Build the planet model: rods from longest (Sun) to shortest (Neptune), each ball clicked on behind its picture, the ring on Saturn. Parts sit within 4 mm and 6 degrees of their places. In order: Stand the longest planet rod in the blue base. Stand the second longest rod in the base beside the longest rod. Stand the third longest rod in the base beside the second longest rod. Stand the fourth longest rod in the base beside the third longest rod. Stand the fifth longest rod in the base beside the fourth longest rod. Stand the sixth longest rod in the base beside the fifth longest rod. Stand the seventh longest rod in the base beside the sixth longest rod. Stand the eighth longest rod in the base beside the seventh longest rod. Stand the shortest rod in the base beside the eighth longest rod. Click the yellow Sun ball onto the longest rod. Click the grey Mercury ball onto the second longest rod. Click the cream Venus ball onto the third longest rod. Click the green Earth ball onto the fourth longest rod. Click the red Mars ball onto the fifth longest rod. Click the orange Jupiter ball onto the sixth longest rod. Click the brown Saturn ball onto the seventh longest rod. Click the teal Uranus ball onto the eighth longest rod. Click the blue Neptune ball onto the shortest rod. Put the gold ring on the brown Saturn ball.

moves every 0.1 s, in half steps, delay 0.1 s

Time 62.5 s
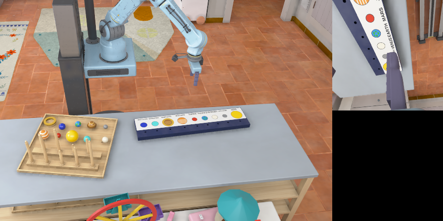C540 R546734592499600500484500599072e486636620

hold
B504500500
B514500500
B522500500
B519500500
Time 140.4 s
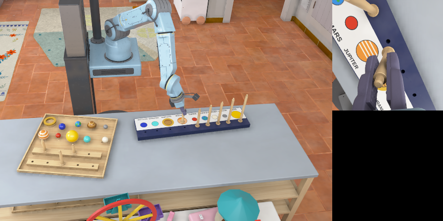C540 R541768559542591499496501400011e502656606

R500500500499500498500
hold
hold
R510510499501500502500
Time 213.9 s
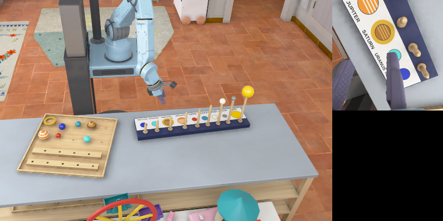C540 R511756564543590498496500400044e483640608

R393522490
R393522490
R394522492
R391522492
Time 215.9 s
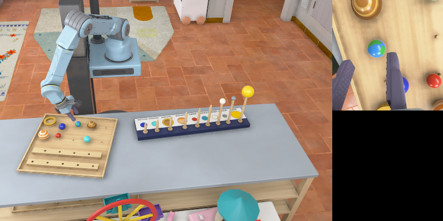C540 R404782555543590498496500400044e417668583

hold
R511524504
R518548505
R517554504
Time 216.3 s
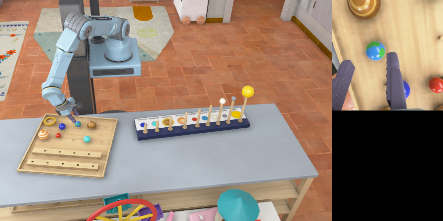C540 R406786555543590498496500400044e417669583

R507542502
R502528506
R502516509
hold
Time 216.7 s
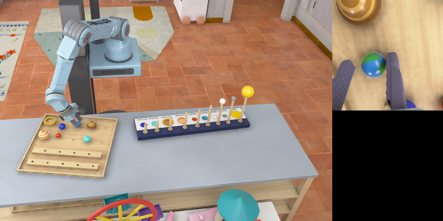C540 R407794556543590498496500400044e416675580

hold
R500500500
R500500500500500500460
R500500500500500500460
R500500500500500500460
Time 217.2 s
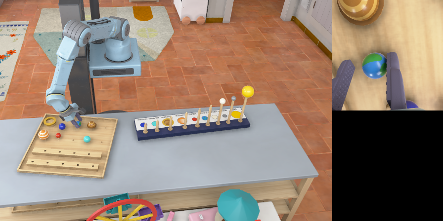C540 R407795557542591498496500400036e415676580

R500500500500500500463
hold
hold
hold
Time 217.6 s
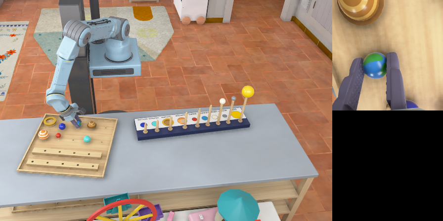C540 R407795557542591498496500400028e415676580

hold
R500482500
R503460500e506464513
R523442501e521446518
R547436502e540438518
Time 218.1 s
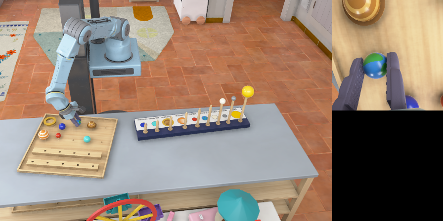C540 R408791557542591498496500400028e416672581

R574442502e557440516
R593454503500500500500e564448515
R605464504e566454514
R607470504
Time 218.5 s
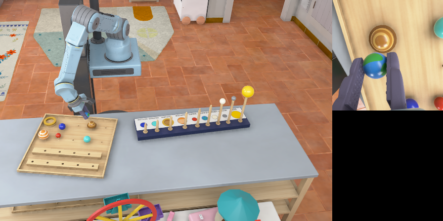C540 R422778557542591498496500400028e427660585

R606476503
R609478503
R607478504
R607476504
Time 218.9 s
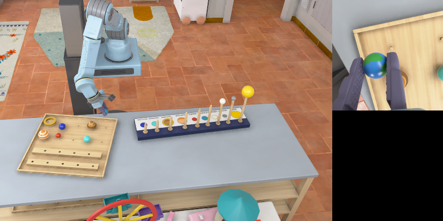C540 R446773558542591498496500400028e442652588

R607478504
R607478504
R606478503
R609476503e558484526
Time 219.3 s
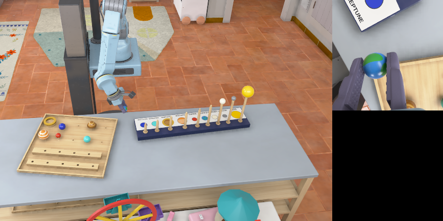C540 R472767560542591498496500400028e462646594

R606478503e556486528
R607476504
R610476504499500498500
R609476503
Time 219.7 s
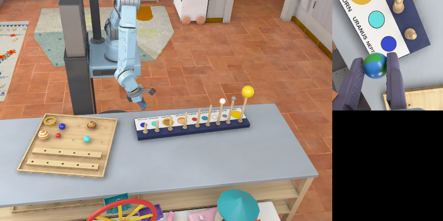C540 R496762561542591498496500400028e475643601

R609476503
R607478504
R607478504
R609478506
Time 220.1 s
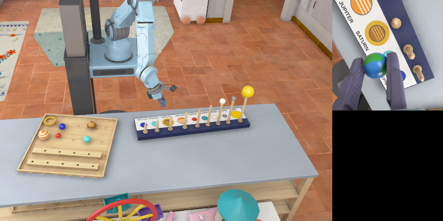C540 R519757562542591498496500400028e489644608

R610476504
R607476504
R606478503
R609478506
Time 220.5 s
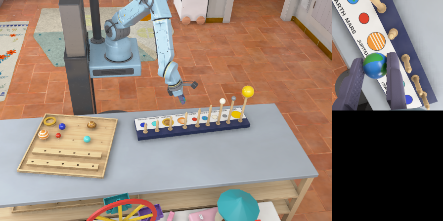C540 R543752563542591498496500400028e502647616

R603484505
R596494503
R574510502
R547520502500500497500
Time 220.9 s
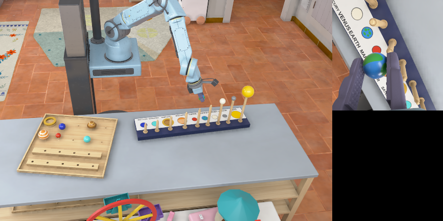C540 R565750564542591498496500400028e513654621

R521514500
hold
hold
R500500500
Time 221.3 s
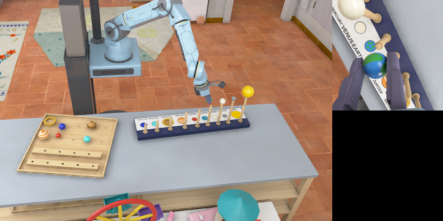C540 R569752564543590498496500400028e515656620

R503502500
R516510500
R526520499
R521522500
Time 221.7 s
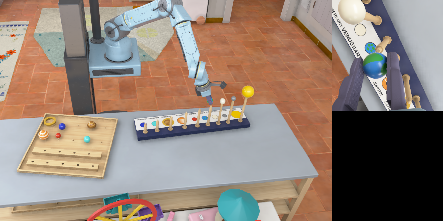C540 R571754564543590498496500400028e516657620

R507518499
R500518500
R500520500e499508490
R498512501e498504491
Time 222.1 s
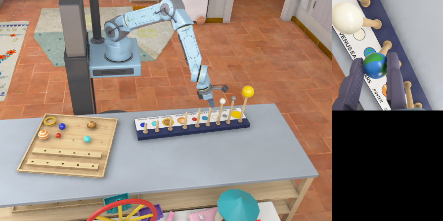C540 R573759564543590498496500400028e518661618

Re499500496
R500502500
hold
hold
hold
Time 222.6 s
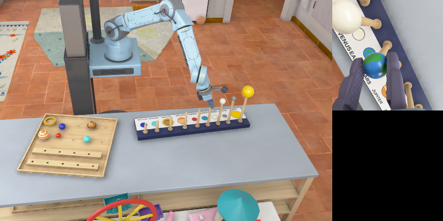C540 R573759564543590498496500400028e517661618

hold
R500502500498500501511
hold
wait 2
R500498500501500502500
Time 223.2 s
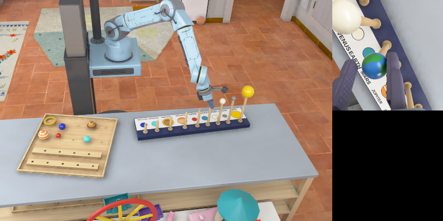C540 R573759564542591498496500400040e518661618

R495486497502500514500
R492474497502500530500
R497468505502500536500
R499470514502500538500
